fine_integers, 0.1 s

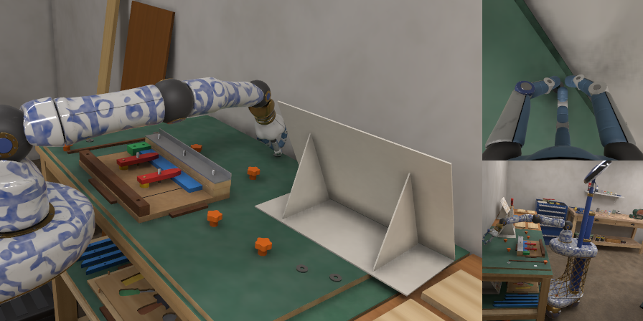R 856 103 44, 59 20 -79, 44 -89 10, 10, tips 0 -13 146, 11 6 147, -11 7 147. Base. Camera -133 -915 593, 59 71 -39, 79 -61 8
85572,10329,4411,-28284,-7026,-10074,1026,0,-1309,14639,1145,622,14674,-1148,666,14695,0,0,0

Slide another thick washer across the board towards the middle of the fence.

85885,10520,3999,-28298,-6979,-10145,1047,0,-1331,14649,1172,626,14686,-1134,667,14697,-2,-3,1
